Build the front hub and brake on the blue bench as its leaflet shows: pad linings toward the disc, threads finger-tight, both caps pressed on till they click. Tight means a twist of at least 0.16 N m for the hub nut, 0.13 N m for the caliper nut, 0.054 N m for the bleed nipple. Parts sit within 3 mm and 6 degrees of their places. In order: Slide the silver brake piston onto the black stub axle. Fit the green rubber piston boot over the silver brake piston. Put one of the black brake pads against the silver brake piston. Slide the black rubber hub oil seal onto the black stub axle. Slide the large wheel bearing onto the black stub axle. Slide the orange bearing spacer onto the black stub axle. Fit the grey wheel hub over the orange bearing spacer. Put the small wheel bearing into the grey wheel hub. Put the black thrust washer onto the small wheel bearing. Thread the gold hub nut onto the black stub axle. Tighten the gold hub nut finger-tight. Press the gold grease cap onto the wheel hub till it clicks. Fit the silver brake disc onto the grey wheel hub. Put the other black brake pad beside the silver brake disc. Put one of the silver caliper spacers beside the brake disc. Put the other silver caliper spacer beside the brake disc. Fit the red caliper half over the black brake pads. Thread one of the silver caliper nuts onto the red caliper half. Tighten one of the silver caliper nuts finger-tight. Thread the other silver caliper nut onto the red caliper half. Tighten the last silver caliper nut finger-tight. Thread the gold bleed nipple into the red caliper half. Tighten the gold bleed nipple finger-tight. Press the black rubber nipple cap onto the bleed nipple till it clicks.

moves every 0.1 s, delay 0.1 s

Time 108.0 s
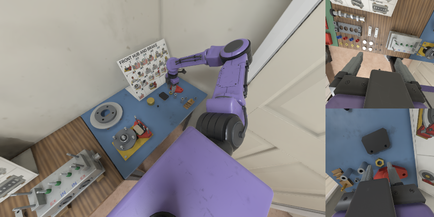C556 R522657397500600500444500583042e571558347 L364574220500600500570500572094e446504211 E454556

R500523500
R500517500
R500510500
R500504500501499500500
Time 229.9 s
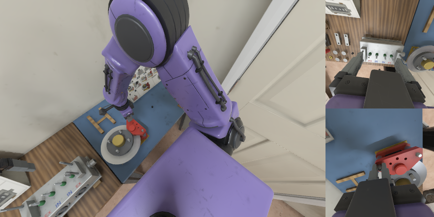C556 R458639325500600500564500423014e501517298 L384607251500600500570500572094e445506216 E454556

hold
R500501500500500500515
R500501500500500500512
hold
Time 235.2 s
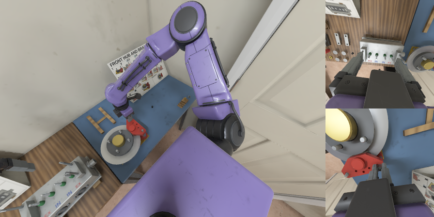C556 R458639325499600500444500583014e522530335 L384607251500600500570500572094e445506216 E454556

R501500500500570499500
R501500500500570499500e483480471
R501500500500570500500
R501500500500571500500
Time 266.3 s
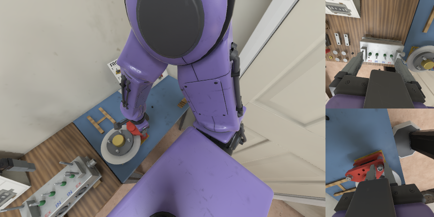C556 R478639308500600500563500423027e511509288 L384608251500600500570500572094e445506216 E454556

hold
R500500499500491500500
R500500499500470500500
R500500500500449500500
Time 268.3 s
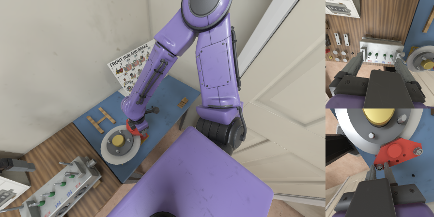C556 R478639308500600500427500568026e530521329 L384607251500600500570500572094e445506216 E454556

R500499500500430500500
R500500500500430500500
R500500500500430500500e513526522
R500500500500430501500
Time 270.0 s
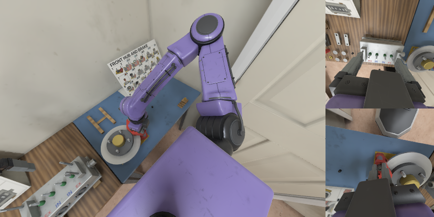C556 R478639308500600500465500406014e539540346 L384608251500600500570500572094e445506216 E454556

R500500500500550500500e496487493
R500500500501564500500
R500500501501570500500
R500500501500571500500e490477484
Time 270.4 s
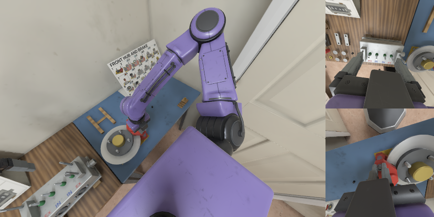C556 R478639307500600500417500445014e537535342 L384607251500600500570500572094e445506216 E454556

R500500501500571500500
R500500501500570499500e488477481
R500500501500570499500
R500500501500570499500e486475475
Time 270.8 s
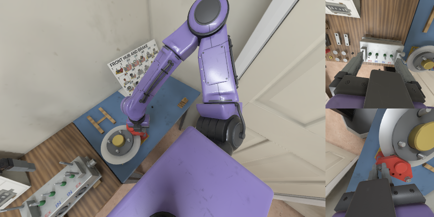C556 R478639308500600499402500522014e534527336 L384608251500600500570500572094e445506216 E454556

R500500501500571499500
R500500501500571499500e483475470
R500500501500571499500
R500500501501571499500e482478466
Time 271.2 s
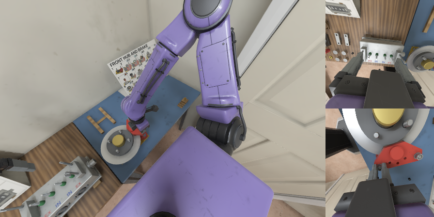C556 R478639308500600499449501586014e528519327 L384607251500600500570500572094e445506216 E454556

R500500501501570499500
R500500501501570499500
R500500501501570500500
R500500501501571500500
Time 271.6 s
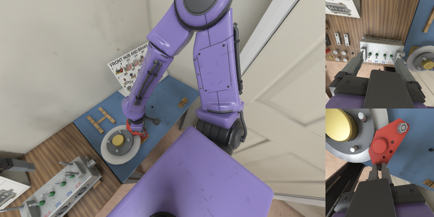C556 R478639308500600500526500597014e523513315 L384607251500600500570500572094e445506216 E454556

R500500501501571500500
R500500501500570500500e485491468
R500500501500570500500
R500500501500570500500
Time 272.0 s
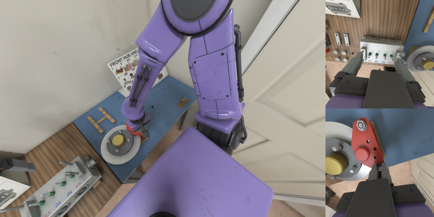C556 R478639308500600500588500548014e517510304 L384607251500600500570500572094e445506216 E454556

R500500501501570500500
R500500501501571499500e488498472
R500500501501571499500
R500500501500570500500
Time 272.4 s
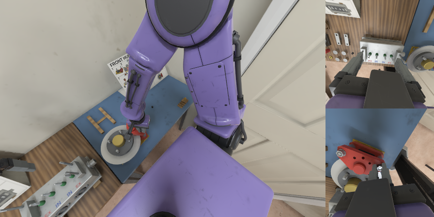C556 R478639308500600500595500470014e513509295 L384608251500600500570500572094e445506216 E454556

R500500501500562500500
R500500501500541500500
hold
R500500501501506500500
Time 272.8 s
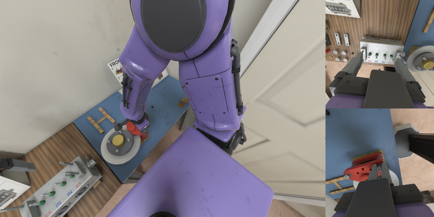C556 R478639308500600500565500424014e511509289 L384608251500600500570500572094e445506217 E454556

hold
hold
R500500501500500500500
hold
hold
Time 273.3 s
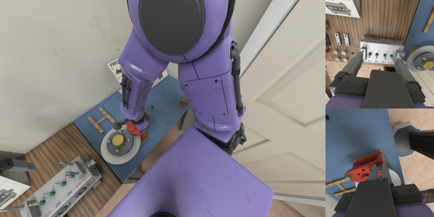C556 R478639308500600500563500423014e511509289 L384608251500600500570500572094e445506217 E454556

hold
R500500501500499500514
R500500501500499500512
hold
R500500499500485500500
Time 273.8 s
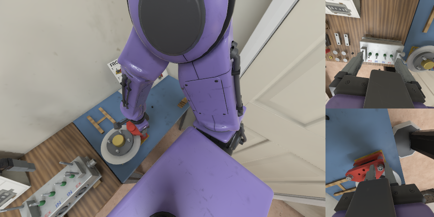C556 R478639308500600500563500423026e511509288 L384608251500600500570500572094e445506216 E454556

R500500499500463500500
R500500499500443500500
R500500500500433500500
R500500500500430500500
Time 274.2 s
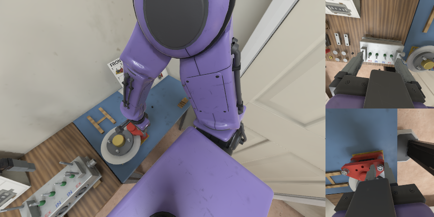C556 R478639308500600500589500455026e513509294 L384608251500600500570500572094e445506216 E454556

R500500500500430500500
R500500499500430500500e513503530
R500499500500430500500
R500500500500430500500
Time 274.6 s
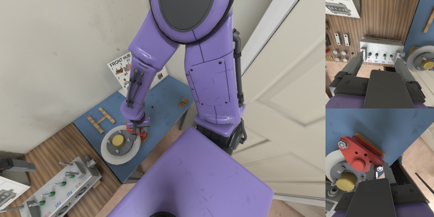C556 R478639308500600500594500533026e517510303 L384608251500600500570500572094e445506216 E454556

R500500500500430500500
R500500500500430500500e515510533
R500500500500430500500
R500500500500430501500
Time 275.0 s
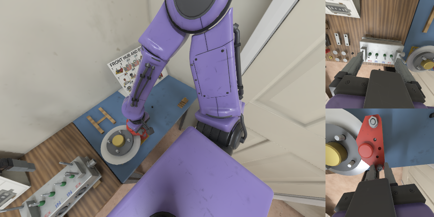C556 R478639308500600500541500591026e522512314 L384607251500600500570500572094e445506216 E454556

R500500500500430501500e518517537
R501500500500430501500
R501500500501430500500e518523536
R500500500501430500500
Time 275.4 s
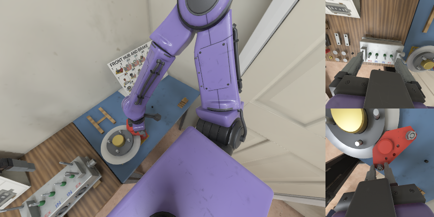C556 R478639308500600499463501593026e528519326 L384608251500600500570500572094e445506216 E454556

R500500500501430500500
R500500500500430500500
R500500500500430500500e515526527
R500500500500430500500
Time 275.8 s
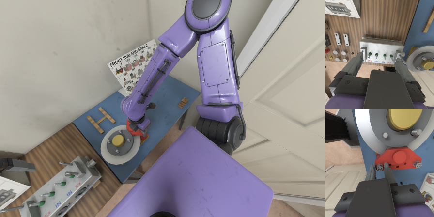C556 R478639308500600500407500538026e533527336 L384607251500600500570500572094e445506216 E454556

R500500500500430501500
R500500500500430501500e512525519
R500500500500430501500
R500500500500430500500
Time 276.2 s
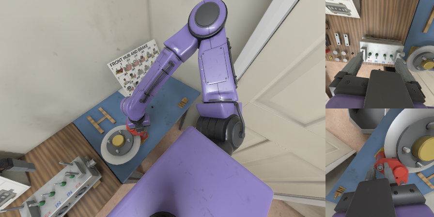C556 R478639308500600500408500460026e537535342 L384608251500600500570500572094e445506216 E454556

R500500500500430500500e509523513
R500500500500444500500
R500500500500465500500
hold
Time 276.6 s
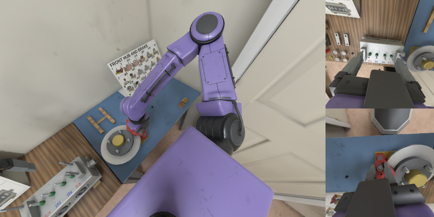C556 R478639308500600500459500409026e540541346 L384607251500600500570500572094e445506216 E454556

R500500499500496500482
hold
hold
hold
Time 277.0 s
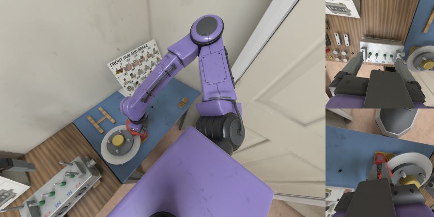C556 R478639308500600500466500406014e540541346 L384607251500600500570500572094e445506216 E454556

hold
R500500501500514500500
R500500501500536500500
R500500500500556500500e494484491
R500500501500566500500
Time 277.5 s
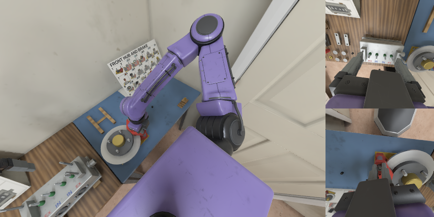C556 R478639308500600500447500415014e539539345 L384607251500600500570500572094e445506216 E454556

R500500501500570500500
R500500501500570500500e490477484
R500500501500571499500
R500500501500570499500e488476481
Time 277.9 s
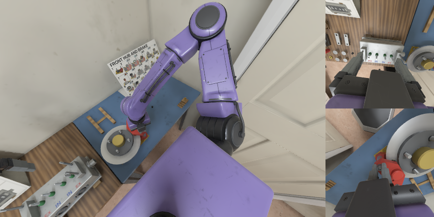C556 R478639308499600500402499478014e536531340 L384607251500600500570500572094e445506216 E454556

R500500501500571499500
R500500501500570499500e485475475
R500500501500571499500
R500500501500571499500e483476470
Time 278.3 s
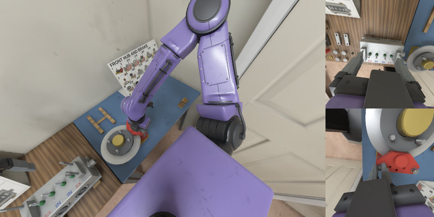C556 R478639308499600499417500555014e531523332 L384608251500600500570500572094e445506216 E454556

R500500501500571499500
R500500501500570499500
R500500501501570499500e481479464
R500500501501570499500
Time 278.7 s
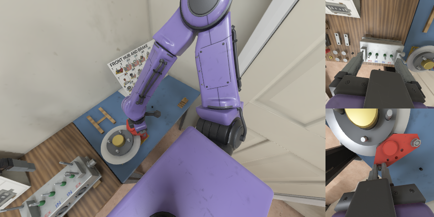C556 R478639308499600499482501598014e525516321 L384607251500600500570500572094e445506216 E454556

R500500501501571499500
R500500501500571500500
R500500501500571500500
R500500501500570500500
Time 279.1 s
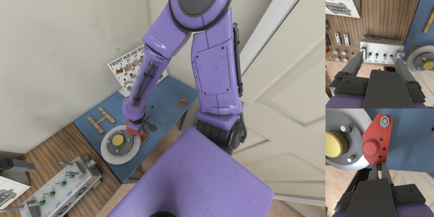C556 R478639308500600499559501581014e520511309 L384608251500600500570500572094e445506216 E454556

R500500501501570499500e486494469
R500500501501570499500
R500500501501570499500
R500500501501570500500
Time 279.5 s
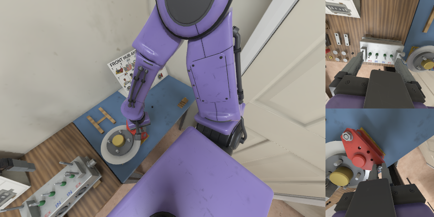C556 R478639308500600500599500514014e515509300 L384607251500600500570500572094e445506216 E454556

R500500501501570500500
R500500501501570500500
R500500501501557500500
R500500501500535500500
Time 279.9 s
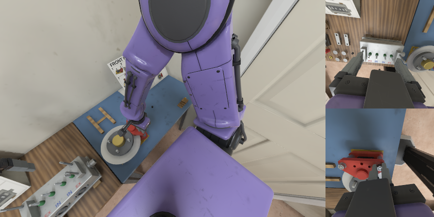C556 R478639308500600500579500439014e512509291 L384607251500600500570500572094e445506216 E454556

hold
hold
hold
R500500501500500500500
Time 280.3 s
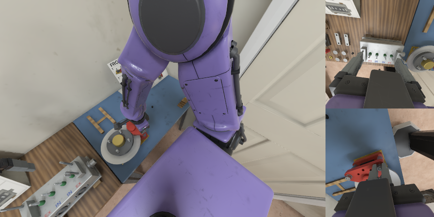C556 R478639308500600500564500423014e511509289 L384607251500600500570500572094e445506216 E454556

hold
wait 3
R500500501500499500514
R500500501500499500512
hold
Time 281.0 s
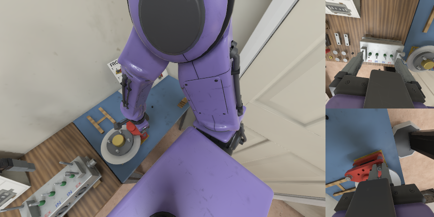C556 R478639308500600500563500423028e511509289 L384607251500600500570500572094e445506216 E454556

hold
R500500499500490500500
R500500499500470500500
R500500499500450500500
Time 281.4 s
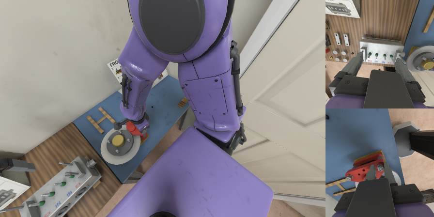C556 R478639308500600500568500426026e511509290 L384607251500600500570500572094e445506216 E454556

R500500500500438500500
R500500500500434500500
R500500500500434500500
R500500500500434500500e512502527
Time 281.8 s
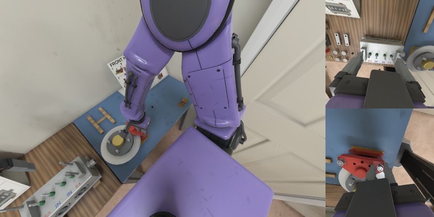C556 R478639308500600500599500485026e514509297 L384607251500600500570500572094e445506216 E454556

R500500500500434500500
R500500500500434500500
R500500500500434500500
R500500500500434501500e515507532
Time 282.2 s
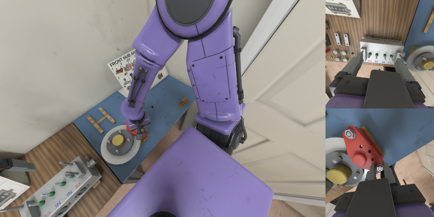C556 R478639308500600500582500558026e518510306 L384607251500600500570500572094e445506216 E454556

R500500500500434501500
R500500500500434501500
R501500500501434500500e517515535
R501500500501434500500
